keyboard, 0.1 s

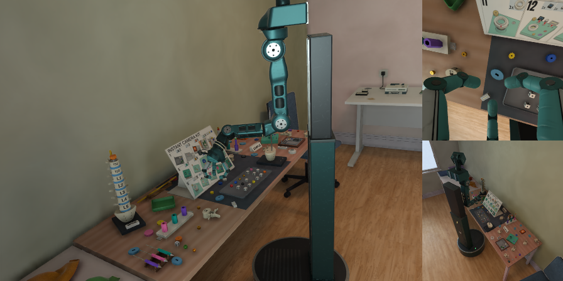R -67 723 1466, -17 98 -12, 80 20 57, 47, tips 0 -32 137, 27 16 136, -27 16 137. Base. Camera 841, -4 33 94, 99 12 0

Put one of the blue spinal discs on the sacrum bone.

> d3 f17 s1
